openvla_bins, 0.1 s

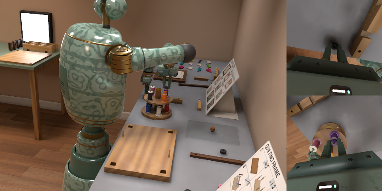R 137 -55 1783, -6 92 38, 93 19 -31, 19. L 22 -20 2063, -7 92 38, -19 36 -91, 19. Base. Camera 778, 6 -92 -38

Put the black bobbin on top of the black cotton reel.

128 128 128 128 128 128 33 128 128 128 128 128 128 32 128 128 128
